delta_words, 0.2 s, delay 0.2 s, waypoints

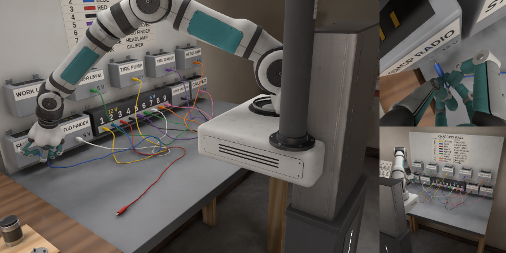R -508 458 963, -37 89 25, 73 45 -51, 14, tips 0 28 99, 25 -8 108, 9 2 141, -8 -1 138, -25 -8 109. Base. Camera 526, -2 36 93, 100 5 0

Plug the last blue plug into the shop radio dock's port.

R left 8 away 6 tipaway 0 close 14t500500501i500500500m489497495r510499495l500500501 B500500500
